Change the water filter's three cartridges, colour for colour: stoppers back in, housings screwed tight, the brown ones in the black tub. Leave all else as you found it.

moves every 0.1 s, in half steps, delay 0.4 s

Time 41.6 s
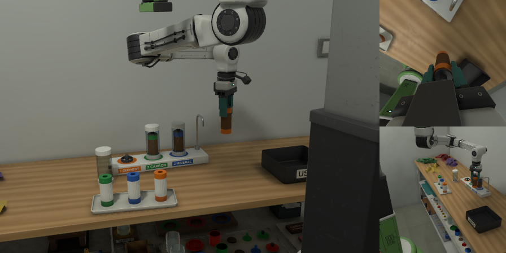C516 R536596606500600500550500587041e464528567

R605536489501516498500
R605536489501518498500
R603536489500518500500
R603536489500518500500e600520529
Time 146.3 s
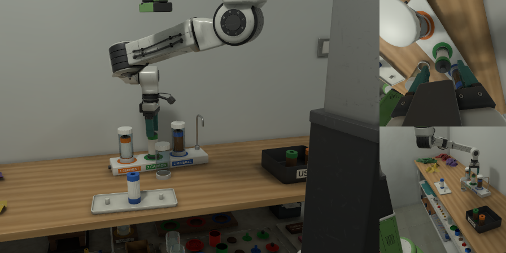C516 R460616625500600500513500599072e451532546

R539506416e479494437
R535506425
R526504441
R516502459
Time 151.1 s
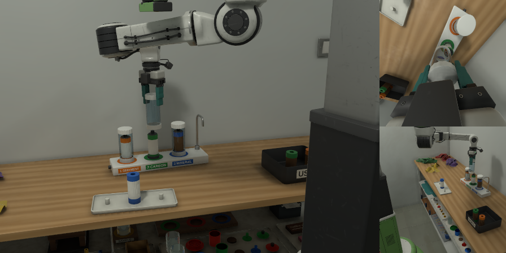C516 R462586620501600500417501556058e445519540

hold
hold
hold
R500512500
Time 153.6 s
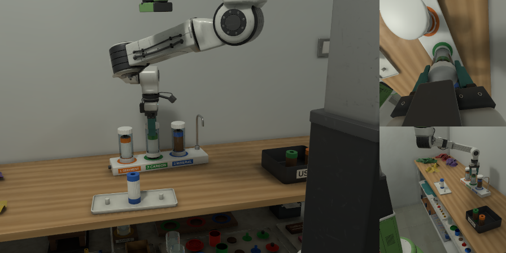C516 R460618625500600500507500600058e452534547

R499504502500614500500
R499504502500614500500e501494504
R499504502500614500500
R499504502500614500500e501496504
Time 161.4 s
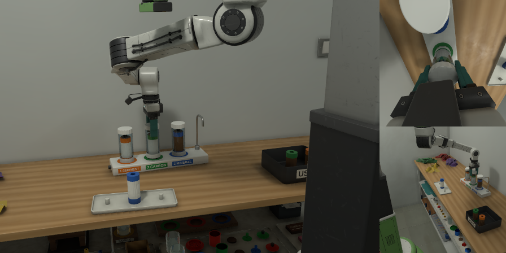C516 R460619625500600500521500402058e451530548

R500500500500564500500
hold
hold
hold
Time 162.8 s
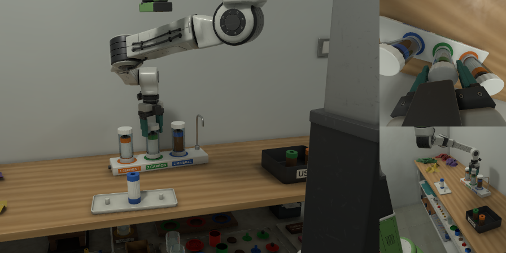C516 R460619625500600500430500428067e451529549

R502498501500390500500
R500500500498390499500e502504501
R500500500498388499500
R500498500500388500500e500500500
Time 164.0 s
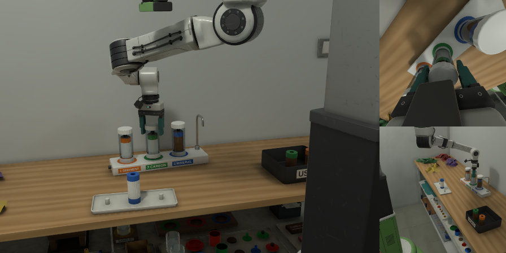C516 R460619625500600500598500482067e452531548

R501500498500390500500
R500500500500388500500e502506501
R500500500500388500500
R500498500500388500500e502506501
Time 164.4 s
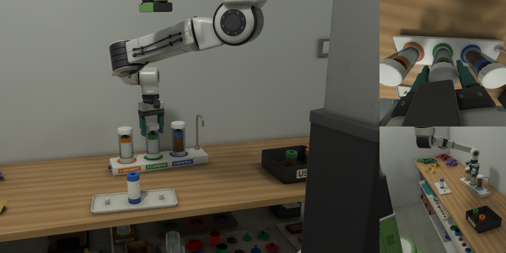C516 R460619625500600500580500560067e452532548

R501498498500390500500
R500498500500390500500e501506498
R502500501500414500500
R502500501500456500500
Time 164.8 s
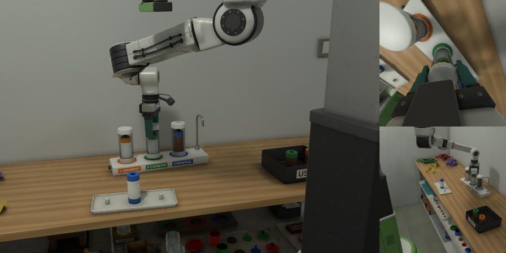C516 R460619625500600500510500599067e452534547

hold
hold
hold
R500498500500500500460
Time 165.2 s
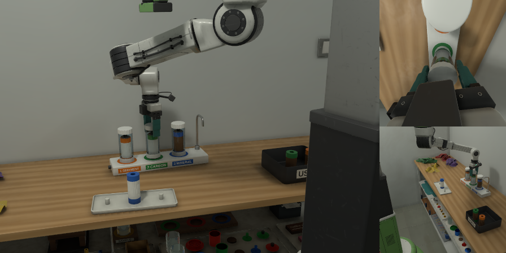C516 R460619625500600500445500584067e452535547

R500498500500500500460
R500500500500500500460
hold
R500500500500500500460
R500500500502500501490
R500500500502524501490
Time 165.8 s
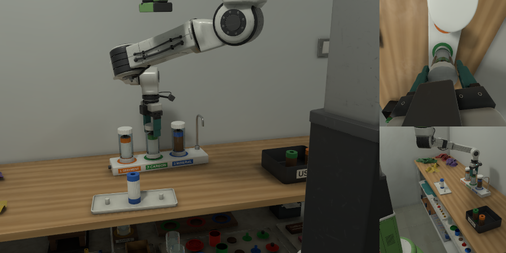C516 R460619625500600500443500582067e452535547

R500500500500566500490e499492502
R500500500500596500500
R500500500500606500500e498490499
R500500500500608500500
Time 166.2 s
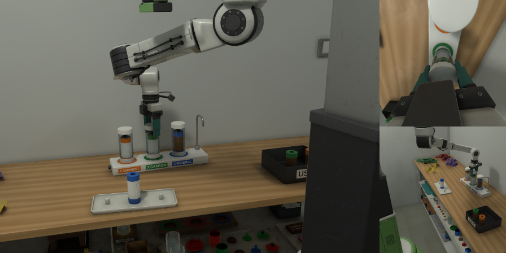C516 R460619625500600500443500582058e452535547

R500500500500608500500e499492504
R500500500501608498500
R499500502501608498500
R499500502500606500500e499492502
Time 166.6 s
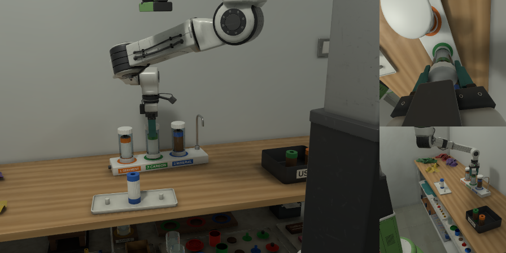C516 R460619625500600500501500600058e452534547

R499500502500606500500
R499500502501608498500e499492502
R499500502501608498500
R499500502500608500500
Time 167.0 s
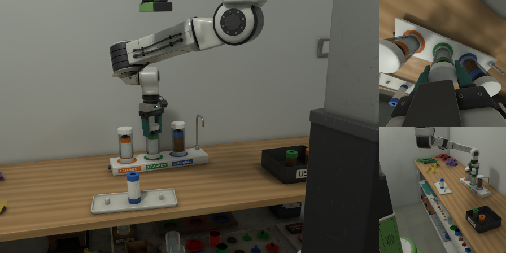C516 R460619625500600500572500570058e452533547

R499500502501608498500e499496502
R499500502501606498500
R502500501500606500500
R502500501500608500500e501496504
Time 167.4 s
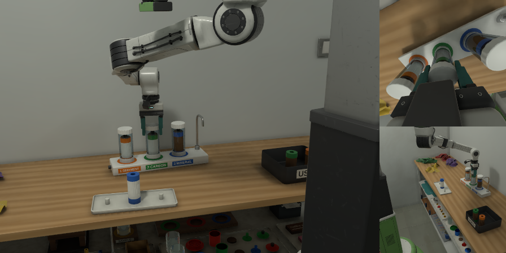C516 R460619625500600500600500498058e452531548

R502500501500608500500
R500500500500608500500
R500500500500608500500e500496506
R500500500500608500500
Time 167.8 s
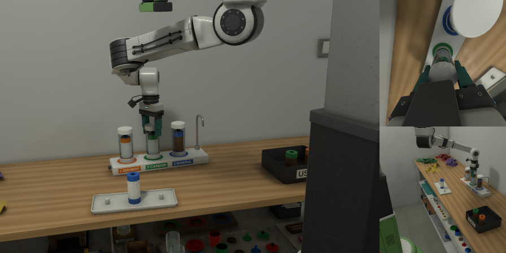C516 R460619625500600500569500428058e452531548

R500500500500608500500
R500500500500606500500e501496504
R500500500500606500500
R500500500500584500500
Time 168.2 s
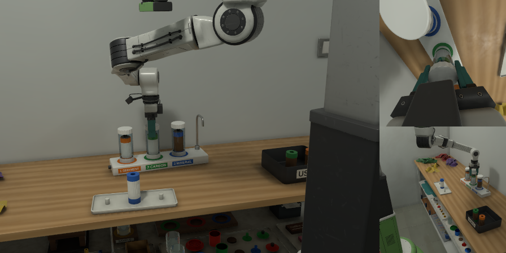C516 R460619625500600500497500400058e452530549

R500500500500542500500
hold
hold
hold
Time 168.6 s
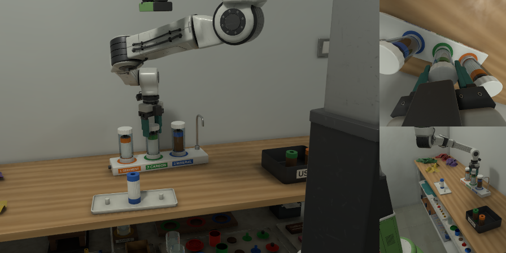C516 R460619625500600500427500432058e452529549

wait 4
R498500499500500500510
R498500499500500500509
hold
hold
R500500500
hold
R502500501500476500500e499494502
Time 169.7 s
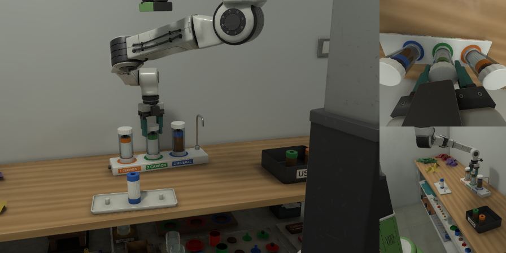C516 R460619625500600500416500446058e452530549

R500500500500432500500
R500498500500402500500
R501498498500390500500e500502500
R501500498500388500500
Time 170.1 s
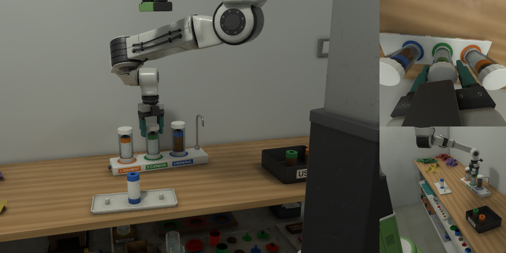C516 R460619625500600500416500446067e452530549

R500498500500388500500
R500500500498390499500e501502502
R500498500500390500500
R500498500500388500500
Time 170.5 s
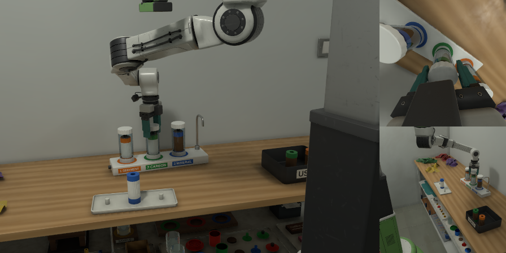C516 R460619625500600500454500411067e452530549

R500500500500388500500e501502502
R500500500498388499500
R500498500500390500500
R501500498500390500500e500504500
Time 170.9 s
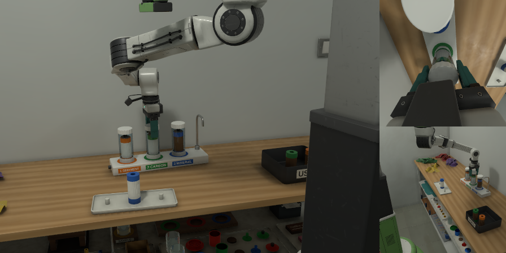C516 R460619625500600500543500410067e452530549

R502500501500388500500
R500498500500388500500
R500498500500388500500e501504498
R501500498500390500500
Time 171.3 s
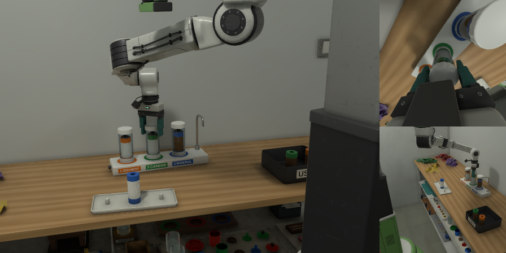C516 R460619625500600500595500470067e452532548

R500500500500390500500e501504498
R500500500500388500500
R500498500500388500500e500504500
R501500498500388500500
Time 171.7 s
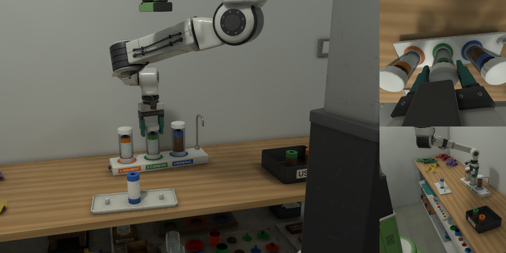C516 R460619625500600500587500549067e452532548

R500498500500388500500
R500498500500414500500e502504501
R500500500500458500500
hold
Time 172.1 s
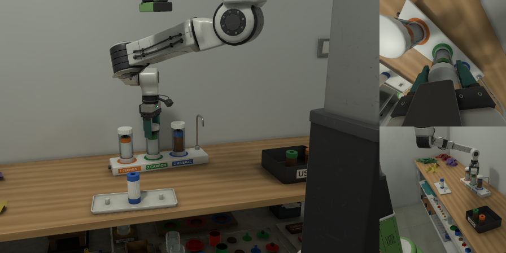C516 R460619625500600500523500597067e452534547

hold
R501498498500500500500
hold
R500500500
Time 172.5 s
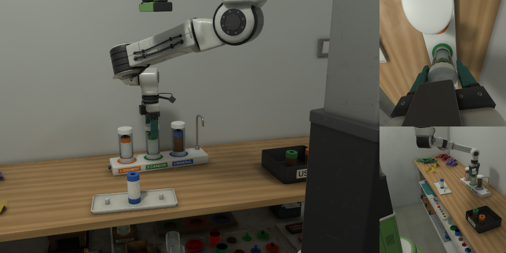C516 R460619625500600500465500594067e452534547

R500500500500500500460
R502500501500500500460
R500498500500500500460
hold
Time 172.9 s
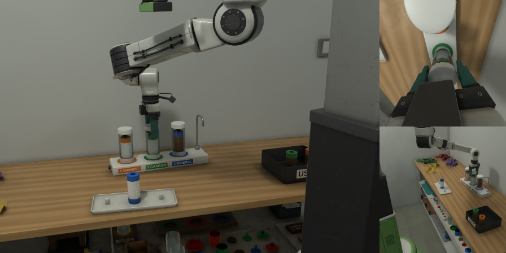C516 R460620625500600500464500593067e452535547

R500500500500500500460
R499500502500500500490
R500500500500524500490
R500500500500564500490
R500500500500594500500e499492504
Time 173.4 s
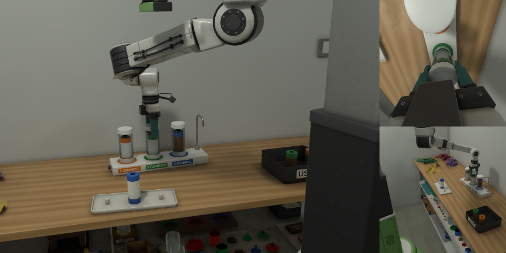C516 R460619625500600500464500593059e452535547

R500500500500604500500
R500500500500606500500
R500500500500606500500e499492504
R500502500500606500500
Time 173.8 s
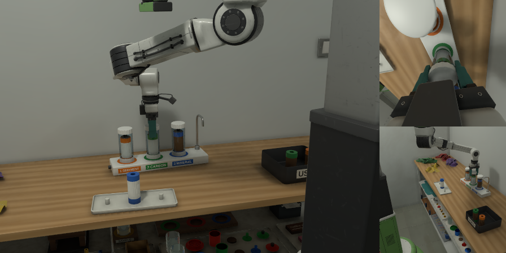C516 R460620625500600500494500600058e452535547

R500502500500606500500
R500502500500606500500e499494502
R500502500500606500500
R500502500500606500500e499494502
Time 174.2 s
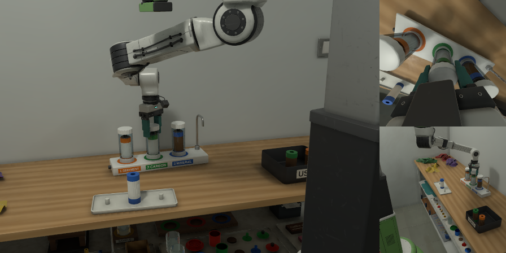C516 R460620625500600500566500575058e452533548

R500502500500606500500
R498502499500604500500e499494502
R498502499500604500500
R498504499500606500500
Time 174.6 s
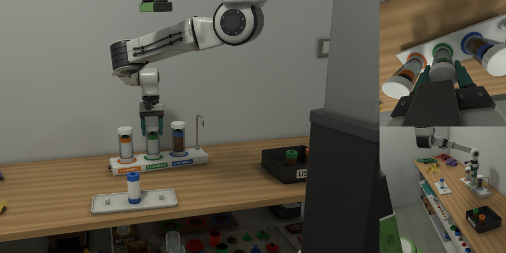C516 R460620625500600500599500517058e452532548

R498504499500606500500e501498504
R498504499500606500500
R498504499500606500500
R498504499500606500500e501498504
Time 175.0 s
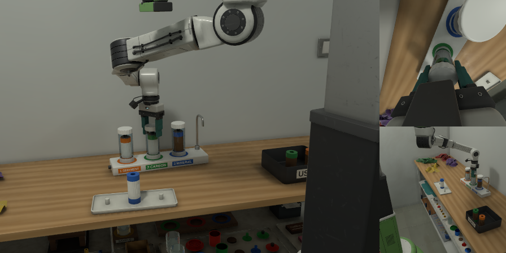C516 R460620625500600500577500436058e452531549

R498504499500606500500
R498504499500606500500
R498504501500604500500e501500502
R498504501500596500500
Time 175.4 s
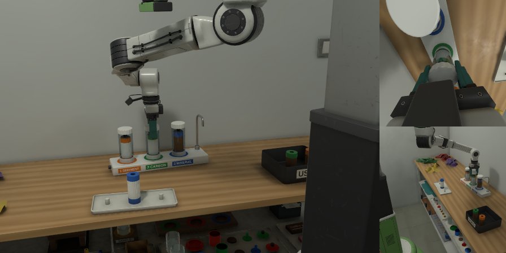C516 R460620625500600500509500400058e452531549

R498504501500582500500
R498506501500566500500e501498502
R498506501500552500500
R498506501500540500500
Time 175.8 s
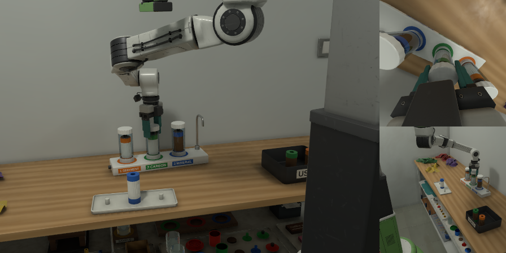C516 R460620625500600500437500422058e452530549

R498506501500530500500
R498506501500522500500
hold
hold
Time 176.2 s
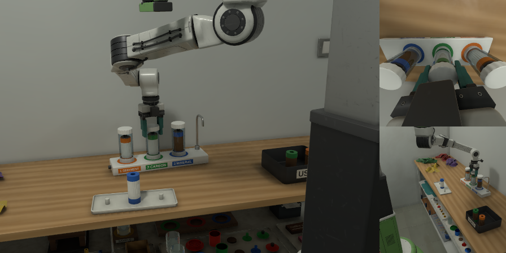C516 R460620625500600500410500456058e452529549

hold
R498504499499518502500
R498504499499528502500
R498504499500526500500
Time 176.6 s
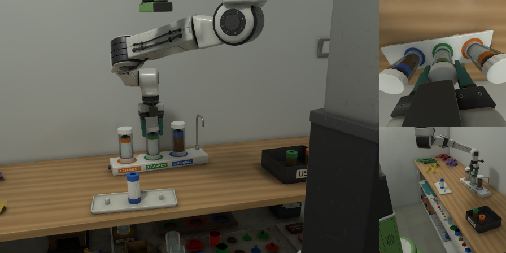C516 R460620625500600500406500466058e452529549

hold
hold
hold
R498504499500506500514
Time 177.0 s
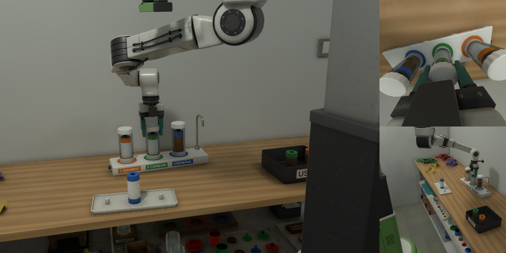C516 R460620625500600500403500475059e452529549

hold
hold
hold
hold
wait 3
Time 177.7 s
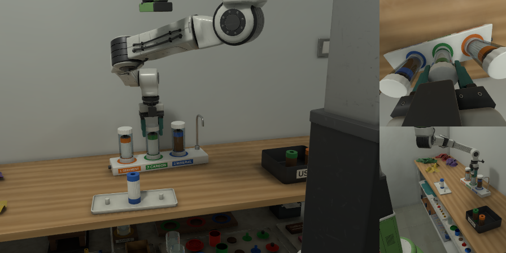C516 R460620625500600500403500477058e452530549

R502492501
R502480501
R500460500500502500500
R500438500500504500500e487458494
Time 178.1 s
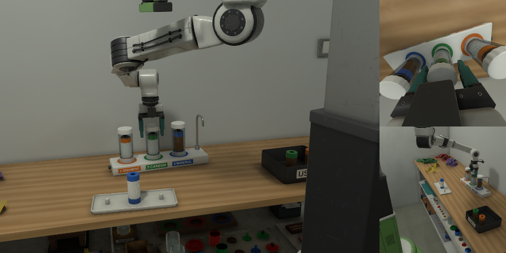C516 R460621625500600500402500479072e452530549

R508432502e488454497
R521446506500504500500e495466503
R544468513500504500500e505482518
R572484523500504500500e516488536
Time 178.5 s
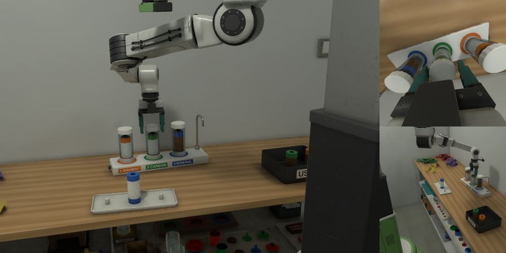C516 R460617625500600500402500480072e451528549

R590494528500504500500
R590498528500504500500
R574498524
R551498517500502500500
